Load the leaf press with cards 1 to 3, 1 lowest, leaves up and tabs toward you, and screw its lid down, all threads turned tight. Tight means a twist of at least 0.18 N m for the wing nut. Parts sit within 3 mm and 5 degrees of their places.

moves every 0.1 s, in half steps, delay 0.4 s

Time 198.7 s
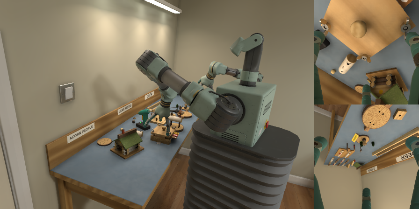C518 R591585614480579558411460523140t500422647i567539647m432539647e671553583 L512622527480597516573526436142t500576649i571459646m429459647e496522468

L505490502492548497500t500514496
L506490504492548497500
L503492503493546499500
L506492504493546499500
L505492502493546499500
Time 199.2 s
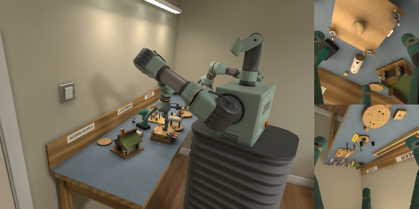C518 R591585614480579558411460523140t500422647i567539647m432539647e671553583 L512616528485597517554523419142t500576649i571459646m429459647e494521464

L506492504494548496500
L503496503494548496500
L503498503497548497500
L505498502498548496500
L505496502498548496500
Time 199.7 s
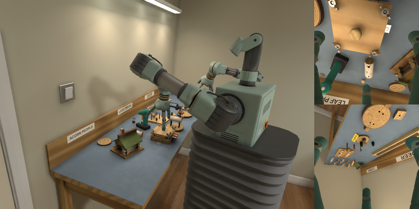C518 R591585614480579558411460523140t500422647i567539647m432539647e671553583 L514615529492599515522517404142t500582647i571459646m429459647e491526462

L506496504498548496500
L504498505498548496500
L504498505498548496500
L503498503500548496500
L505498502500548496500
